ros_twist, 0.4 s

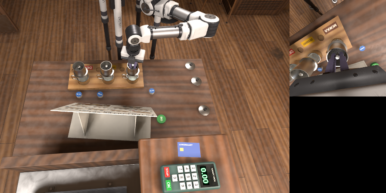R 498 -252 147, 1 0 -100, 65 76 0, 13. Base. Camera 1013 -539 973, -36 28 -89, 49 87 7

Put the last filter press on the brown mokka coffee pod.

twist: {linear: {x: 0.000, y: 0.000, z: 0.000}, angular: {x: 0.00, y: 0.00, z: 0.01}}
gripper: {position: 0.023}
cmd_vel: {linear: {x: 0.000, y: 0.000}, angular: {z: 0.000}}
